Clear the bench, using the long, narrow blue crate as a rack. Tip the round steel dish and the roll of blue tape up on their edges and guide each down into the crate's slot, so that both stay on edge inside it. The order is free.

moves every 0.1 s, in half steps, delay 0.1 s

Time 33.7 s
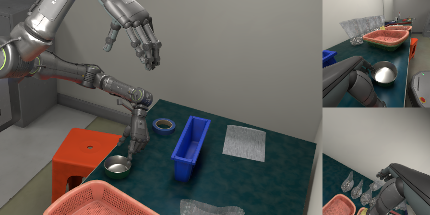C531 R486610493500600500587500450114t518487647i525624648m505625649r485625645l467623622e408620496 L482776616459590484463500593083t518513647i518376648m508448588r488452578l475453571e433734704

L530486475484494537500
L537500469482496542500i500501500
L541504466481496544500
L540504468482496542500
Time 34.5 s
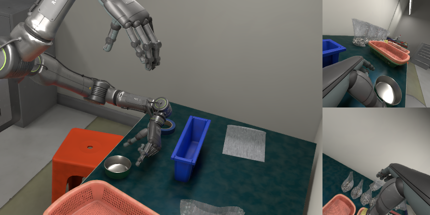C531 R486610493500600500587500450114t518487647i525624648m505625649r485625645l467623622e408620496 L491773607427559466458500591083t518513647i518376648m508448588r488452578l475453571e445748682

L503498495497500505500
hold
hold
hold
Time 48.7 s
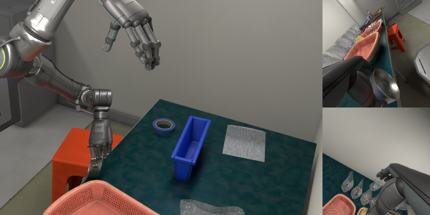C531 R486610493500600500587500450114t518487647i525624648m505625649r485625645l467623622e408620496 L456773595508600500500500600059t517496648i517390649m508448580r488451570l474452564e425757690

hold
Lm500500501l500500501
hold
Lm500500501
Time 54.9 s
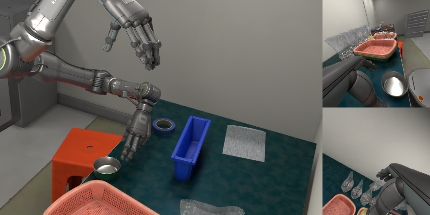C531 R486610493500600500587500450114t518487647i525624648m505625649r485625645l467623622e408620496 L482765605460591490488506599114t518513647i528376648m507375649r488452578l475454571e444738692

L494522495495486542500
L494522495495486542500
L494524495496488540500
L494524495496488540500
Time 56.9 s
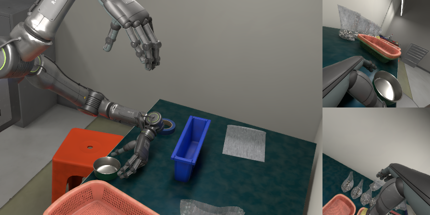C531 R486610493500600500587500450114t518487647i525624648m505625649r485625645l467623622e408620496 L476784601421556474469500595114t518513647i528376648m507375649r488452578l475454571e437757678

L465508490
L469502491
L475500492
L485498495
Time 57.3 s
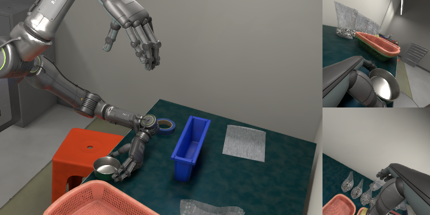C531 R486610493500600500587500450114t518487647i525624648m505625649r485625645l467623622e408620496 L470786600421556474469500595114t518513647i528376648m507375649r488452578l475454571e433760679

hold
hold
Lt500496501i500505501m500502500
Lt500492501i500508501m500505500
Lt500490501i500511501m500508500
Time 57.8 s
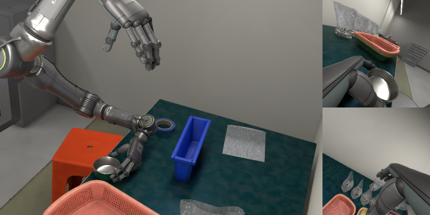C531 R486610493500600500587500450114t518487647i525624648m505625649r485625645l467623622e408620496 L469786599421556474469500595114t518510648i528379649m507377649r488452578l475454571e432760679

Lt500489500i500504500m500510500
Lt500501500i500498500m500511500
Lm500511500
Lm500505500
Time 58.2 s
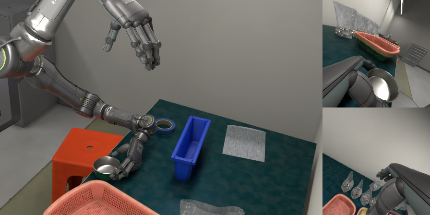C531 R486610493500600500587500450114t518487647i525624648m505625649r485625645l467623622e408620496 L469786599421556474469500595102t518505648i528382649m507389649r488452578l475454571e432760679

Lt500492501i500504501m500499500
Lt500485502i500506501m500499500r500500497l501499497
Lt500487501r500500496
Lt500491501i500505501m500504500l501499497
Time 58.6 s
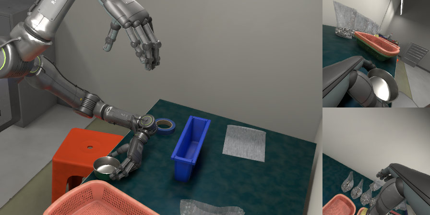C531 R486610493500600500587500450114t518487647i525624648m505625649r485625645l467623622e408620496 L469786599421556474469500595099t518502648i528383649m507388649r488452576l475453568e432760679

Li499506501r500500497l501500497
Lt501493501r500500497
Lr500500497l500500497
Li500506501r500499497l500500497
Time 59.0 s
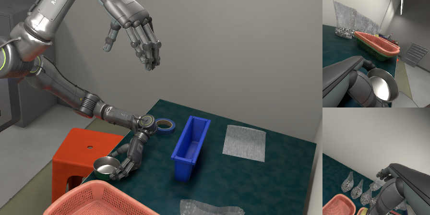C531 R486610493500600500587500450114t518487647i525624648m505625649r485625645l467623622e408620496 L469786599421556474469500595099t518502648i528383649m507389649r488453573l475453566e432760679

hold
Lr500499497l500499498
L501494498502502496500
L506490496503504488500
L513482491505508480500r500499498l500499499
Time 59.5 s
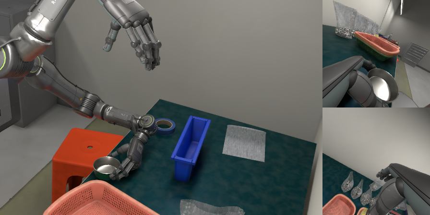C531 R486610493500600500587500450114t518487647i525624648m505625649r485625645l467623622e408620496 L469786599421556475469500595099t518503648i528383649m507389649r488452569l474452562e432760679

L521476488508512470500
L523472485509516464500
L522470486510518461500r499498499l500499499
L518470486509518458500
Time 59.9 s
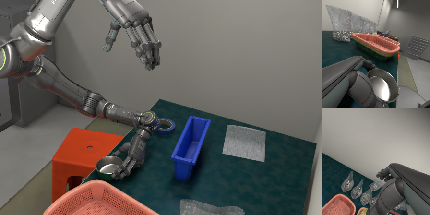C531 R486610493500600500587500450114t518487647i525624648m505625649r485625645l467623622e408620496 L473783598429568482475500597099t518503648i528383649m507389649r488451567l474451561e436758678

L514472489509518458500
L510474489507518459500
L505476489505516458500
L499478488503516457500
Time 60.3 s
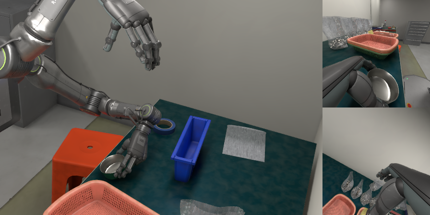C531 R486610493500600500587500450114t518487647i525624648m505625649r485625645l467623622e408620496 L477780596446584492486500599099t518503648i528383649m507389649r488449567l474450560e441756677

L496478489502516459500
L491480491502518459500
L487482494502518459500
L482486496500518458500
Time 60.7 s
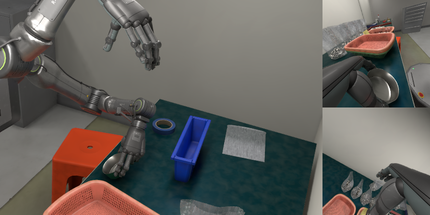C531 R486610493500600500587500450114t518487647i525624648m505625649r485625645l467623622e408620496 L478777595468595498495500600099t518503648i528383649m507389649r488449567l474450560e441754678

L479488497498518459500
L477490498498516459500
L474490499497516461500
L473494500497514465500
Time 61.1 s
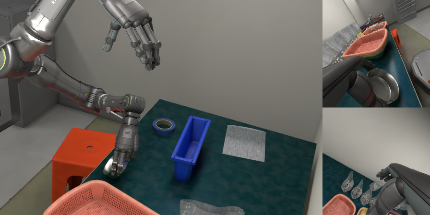C531 R486610493500600500587500450114t518487647i525624648m505625649r485625645l467623622e408620496 L476776595492600500506500600099t518503648i528383649m507389649r488449567l474450560e438754681

L478494500496512471500
L484496501498510481500
L491496500498506490500
hold
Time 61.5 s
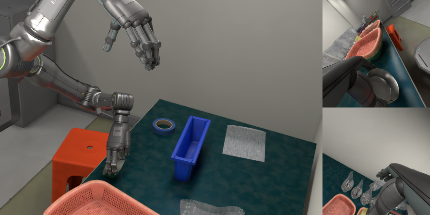C531 R486610493500600500587500450114t518487647i525624648m505625649r485625645l467623622e408620496 L474775595510599499513500599099t518503648i528383649m507389649r488449567l474450560e434755685

hold
hold
L493500501
L488502501
L484502501
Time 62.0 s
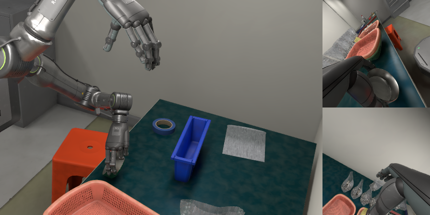C531 R486610493500600500587500450114t518487647i525624648m505625649r485625645l467623622e408620496 L473775595511599498514500599099t518503648i528383649m507389649r488449567l474450560e433755685

L479502501501500498500
L477500502
L477500502
L481500502
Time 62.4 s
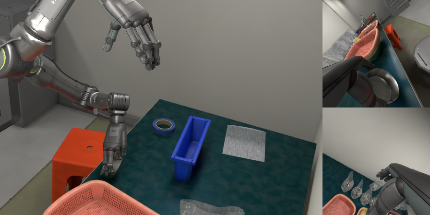C531 R486610493500600500587500450114t518487647i525624648m505625649r485625645l467623622e408620496 L470776595512599498514500599099t518503648i528383649m507389649r488449567l474450560e431756686

hold
hold
hold
Li500505501m501502500
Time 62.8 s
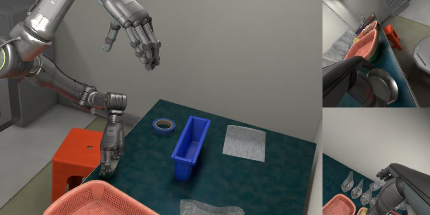C531 R486610493500600500587500450114t518487647i525624648m505625649r485625645l467623622e408620496 L469776595512599498514500599099t517503648i528384649m507389649r488449567l474450560e430756687

Lt501494501i500504501m501501500l501500501
L493500501t501495501r500500501l501501502
L486500502i499504500r500501502
L481502502t501496500i499503500r500501503l501501502
L481502502l501501502
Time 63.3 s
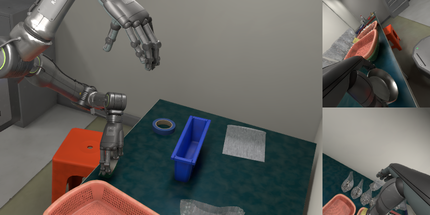C531 R486610493500600500587500450114t518487647i525624648m505625649r485625645l467623622e408620496 L468776595512599498514500599100t517504648i528384649m507389649r488450569l474451562e429756687

L481502502r500500502l501501502
L481502502
Lm500501500r500501501l500500501
Lt501496501r500501501l500500501
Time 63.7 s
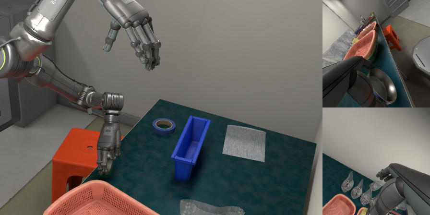C531 R486610493500600500587500450114t518487647i525624648m505625649r485625645l467623622e408620496 L465777596512599498514500599100t517504648i528384649m508388649r488450571l475452564e428756688

hold
Lt502496501i500502501m500503500r500500501l501500501
hold
Lm500502500
Lt502492501i500504500m500504500
Lt502487502i500506501m500506500r500499498l500500498
L502492501i500506501m500507500r500499497l500499497
L509478504t502487501i500507501m500507500r500499497
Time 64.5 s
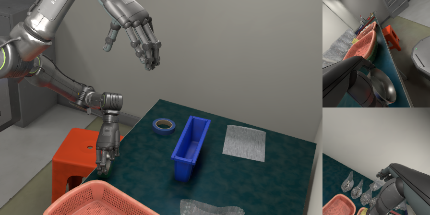C531 R486610493500600500587500450114t518487647i525624648m505625649r485625645l467623622e408620496 L464777596512599499514500599099t518503648i528384649m507388649r488450571l474452564e428756688

L528462511t501487501r500499497l500499498
L550450524499502497500r500499497l500499498
L571442537
L586438546498504495500
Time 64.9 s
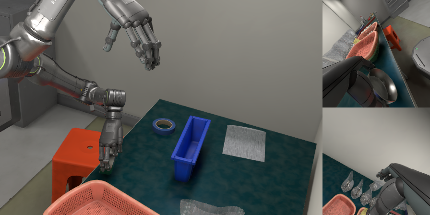C531 R486610493500600500587500450114t518487647i525624648m505625649r485625645l467623622e408620496 L469772598512599498515500599098t519503648i528384649m507389649r488449568l474451562e432750691

L595432551498504495500
L596432553498506495500
L599430553498504495500
L599430553499504493500
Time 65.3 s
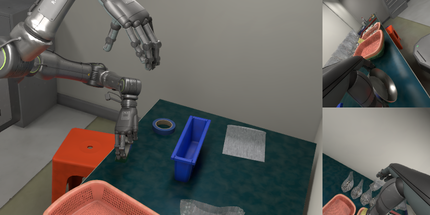C531 R486610493500600500587500450114t518487647i525624648m505625649r485625645l467623622e408620496 L484762606514599497517500598098t519503648i528384649m507389649r488449567l474450561e441730700

L599430553501504494500t499487501
L599432553501506494500
L598432554
L598432554500504496500
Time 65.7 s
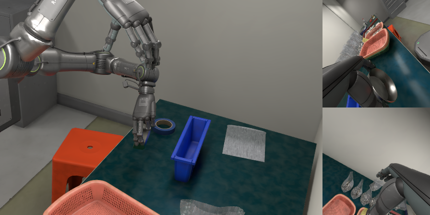C531 R486610493500600500587500450114t518487647i525624648m505625649r485625645l467623622e408620496 L502750615517598496520501598098t518503648i528384649m507389649r488449567l474450561e447716702

L598434554501504494500
L599438553499504493500
L601446553499506493500
L603454554
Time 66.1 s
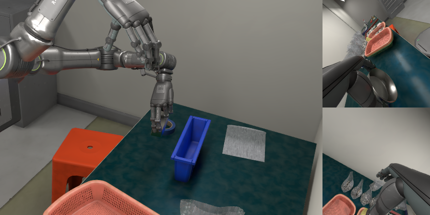C531 R486610493500600500587500450114t518487647i525624648m505625649r485625645l467623622e408620496 L519740624519598495523501597098t518503648i528384649m507389649r488449567l474450561e454709698

L606464556501504494500
L608474557503504495500
L604482555503504495500
L595490551503504495500
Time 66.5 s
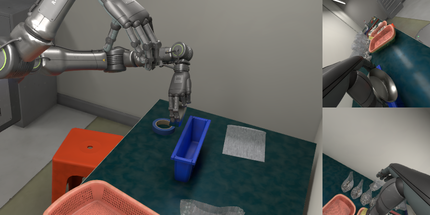C531 R486610493500600500587500450114t518487647i525624648m505625649r485625645l467623622e408620496 L538733634522597493526502597098t518503648i528384649m507389649r488449567l474450561e463707689

L585494546503504495500
L567498535503504495500
L549498526
L527500513
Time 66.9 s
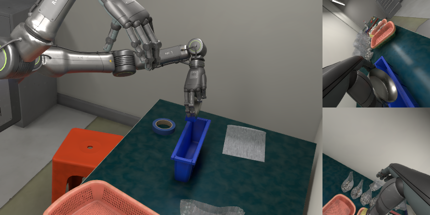C531 R486610493500600500587500450114t518487647i525624648m505625649r485625645l467623622e408620496 L555732643524597492528501596098t518503648i528384649m507389649r488449567l474450561e475702674

hold
L499498502
hold
hold
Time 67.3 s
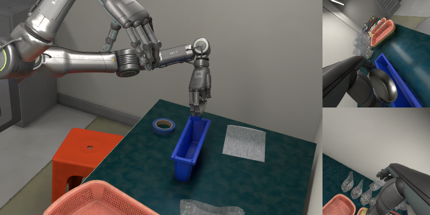C531 R486610493500600500587500450114t518487647i525624648m505625649r485625645l467623622e408620496 L558732644525597493529500596098t518503648i528384649m507389649r488449567l474450561e476700671

hold
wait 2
L493496497
hold
hold
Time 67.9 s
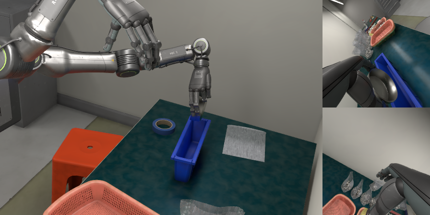C531 R486610493500600500587500450114t518487647i525624648m505625649r485625645l467623622e408620496 L557732644525597493529500596098t518503648i528384649m507389649r488449567l474450561e476701672

hold
L496516498499500497500
L496538498498500495500
L496564498
L496578498
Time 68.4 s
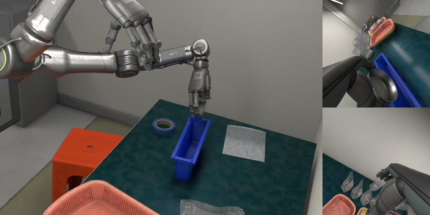C531 R486610493500600500587500450114t518487647i525624648m505625649r485625645l467623622e408620496 L557735644526596493529500596098t518503648i528384649m507389649r488449567l474450561e475702672

L496586498499500497500
L494588499
L494588499
L494588499
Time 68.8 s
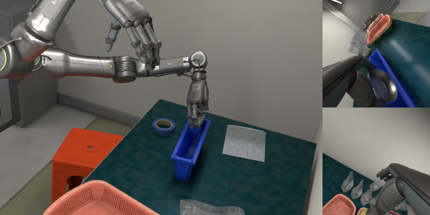C531 R486610493500600500587500450114t518487647i525624648m505625649r485625645l467623622e408620496 L558751644527596492529500596098t518503648i528384649m507389649r488449567l474450561e473712673

L496582500
L496574500
L495558497
L496540498
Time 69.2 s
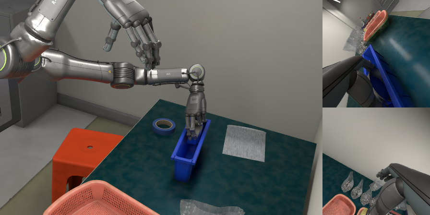C531 R486610493500600500587500450114t518487647i525624648m505625649r485625645l467623622e408620496 L558764644527596492529500596098t518503648i528384649m507389649r488449567l474450561e472716671

L495528497
L496524500
L496522500
L496522500
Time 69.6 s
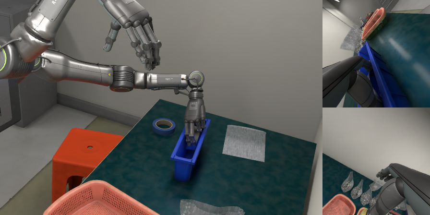C531 R486610493500600500587500450114t518487647i525624648m505625649r485625645l467623622e408620496 L557772644527596492528500596098t518503648i528384649m507389649r488449567l474450561e472719669

L496514498
hold
hold
hold
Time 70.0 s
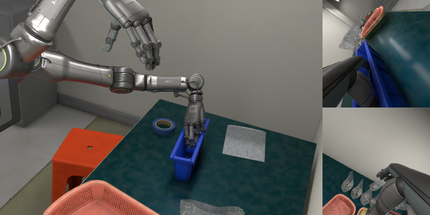C531 R486610493500600500587500450114t518487647i525624648m505625649r485625645l467623622e408620496 L558774644527596492528500596098t518503648i528384649m507389649r488449567l474450561e472720668

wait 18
Lt500491501i501505501m500505500
Lt500497500i500502500m500502500
Lt500501500i500499500m500499500
hold
Li500499500m500499500
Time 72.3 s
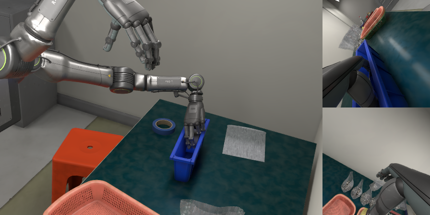C531 R486610493500600500587500450114t518487647i525624648m505625649r485625645l467623622e408620496 L558774644527596492528500596101t518504648i528383649m507388649r488449567l474450561e472720668

Lt500501500i500499500m500498500
Lt500503500i500497500m500497500
Lt500506500i500497501m500492500r500501502l501502503
Lt500508499i501497500m500489500r500504505l501503505
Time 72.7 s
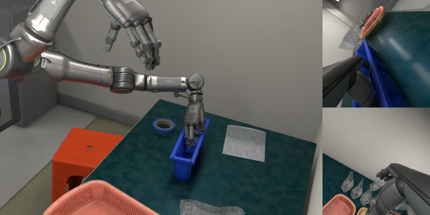C531 R486610493500600500587500450114t518487647i525624648m505625649r485625645l467623622e408620496 L558774644527596492528500596104t518505648i527381649m507386649r488449567l474450561e472720668

Li501498500r500502509l501503506
Li501496499r500501508l501501508
Lr500501507l501500508
Li501498499r499500508l500500506
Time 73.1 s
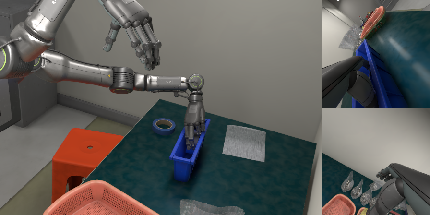C531 R486610493500600500587500450114t518487647i525624648m505625649r485625645l467623622e408620496 L558774644527596492528500596114t518512647i528375648m507376649r488452575l475454568e472720668

Lr499499507l500499504
Lt501501500i502500500
Lr500499503l501500502
Ll501500501
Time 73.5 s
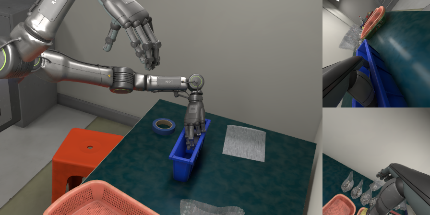C531 R486610493500600500587500450114t518487647i525624648m505625649r485625645l467623622e408620496 L558774644527596492528500596114t518512647i528376649m507376649r488452584l475453575e472720668

hold
Lr501500499
Lt501502499r501500498
Lr501500498l500500499
Lr500499498
Lt500501500r500499497l500500498
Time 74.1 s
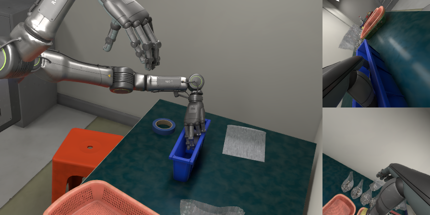C531 R486610493500600500587500450114t518487647i525624648m505625649r485625645l467623622e408620496 L558774644527596492528500596114t519513647i528376648m507376649r488452583l475453574e472720668

Lt499500500r500499497l500500498
Lr500499497l500500497
L496494500i501498499r500500497
L496474500501500503500r500500497
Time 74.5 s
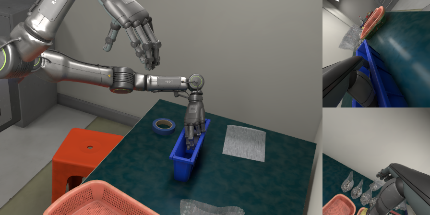C531 R486610493500600500587500450114t518487647i525624648m505625649r485625645l467623622e408620496 L558774644527596492528500596114t518513647i528376649m507376649r488451579l475453572e472720668

L496446500
L498412499502500505500r500501499
L496394500503500508500r500501500
L495394506501496512500i500496499r500501501
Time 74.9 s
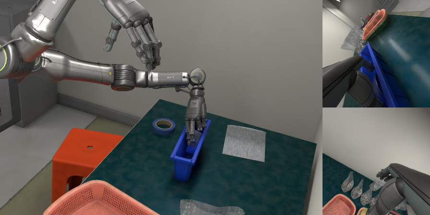C531 R486610493500600500587500450114t518487647i525624648m505625649r485625645l467623622e408620496 L558765644525597493528500596114t518513646i529379649m507376649r488452577l475453571e473717669

L491406514500492513500i499497499
L482432532496482518500r500500501
L474454549490472520500
L468474562487464523500
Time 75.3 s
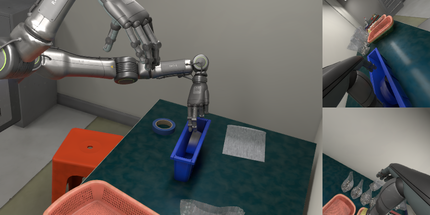C531 R486610492500600500587500450114t518487647i525624648m505625649r485625645l467623622e408620496 L555751648515599493520504598114t518513646i528376648m507376649r488452578l475453571e475708671

L465482567487460523500
L464486569487460523500
L464486569487460523500
L464486569487460523500
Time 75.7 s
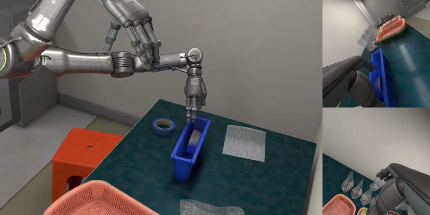C531 R486610493500600500587500450114t518487647i525624648m505625649r485625645l467623622e408620496 L550748658506599488499512599114t518513646i528376648m507376649r488452578l475453571e470707679

L464486569486460524500
L463488571486460524500
L463488571486460524500
L464490569489460523500
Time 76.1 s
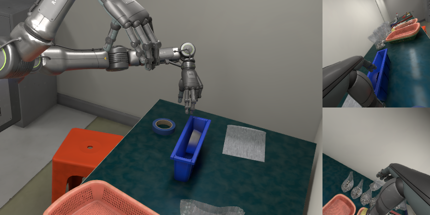C531 R486610493500600500587500450114t518487647i525624648m505625649r485625645l467623622e408620496 L544746671494598479470519594114t518513646i528376648m507376649r488452578l475453571e462704691

L463494567489460523500
L465502563489460523500
L467512559487460523500
L469526554487458523500
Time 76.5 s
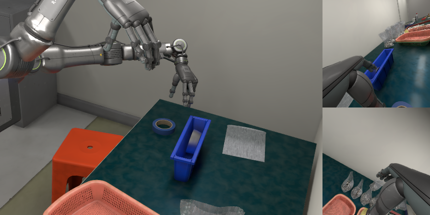C531 R486610493500600500587500450114t518487647i525624648m505625649r485625645l467623622e408620496 L539746681487595471450519584114t518513646i528376648m507376649r488452578l475453571e457703698

L471536550486458524500
L473546547486460524500
L475554543487460523500
L475562541489460523500
